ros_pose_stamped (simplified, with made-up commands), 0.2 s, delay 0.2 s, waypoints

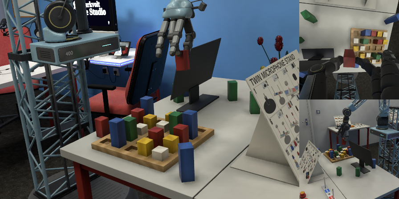R 651 96 1084, 11 -9 -99, 7 -99 10, 29, tips 0 -27 175, 30 105 172, 0 25 178, -30 98 175. Camera 1394 -862 1302, -66 68 -31, 73 67 -7
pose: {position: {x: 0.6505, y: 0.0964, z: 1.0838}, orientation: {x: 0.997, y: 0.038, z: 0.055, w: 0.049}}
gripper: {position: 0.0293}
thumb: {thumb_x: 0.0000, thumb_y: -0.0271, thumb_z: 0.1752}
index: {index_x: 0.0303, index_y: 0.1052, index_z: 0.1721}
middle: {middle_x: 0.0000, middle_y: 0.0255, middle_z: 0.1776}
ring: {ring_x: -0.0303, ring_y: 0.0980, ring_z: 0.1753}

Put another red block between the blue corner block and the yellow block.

pose: {position: {x: 0.6051, y: 0.0276, z: 1.0438}, orientation: {x: 0.996, y: 0.043, z: 0.051, w: 0.052}}
gripper: {position: 0.0147}
thumb: {thumb_x: 0.0000, thumb_y: -0.0057, thumb_z: 0.1672}
index: {index_x: 0.0303, index_y: 0.1087, index_z: 0.1697}
middle: {middle_x: 0.0000, middle_y: -0.0087, middle_z: 0.1629}
ring: {ring_x: -0.0303, ring_y: 0.0975, ring_z: 0.1755}
